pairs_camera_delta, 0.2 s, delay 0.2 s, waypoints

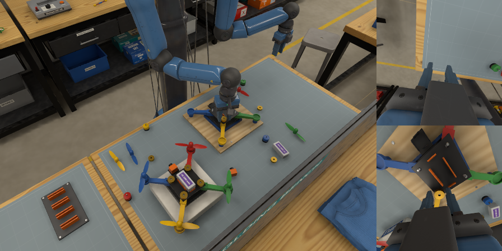R 156 -36 1097, 0 62 78, 98 -16 12, 33. L 479 -396 1348, 0 62 78, -79 48 -38, 33. Base. Camera 1720, 0 -62 -78

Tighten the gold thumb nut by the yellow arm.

R: position x=+0 y=+0 z=+0 rotation rx=+0.0 ry=+0.1 rz=+0.1 grip=+1 | L: position x=+0 y=+0 z=+0 | base forward=+0 left=+0 turn_left=+0.0
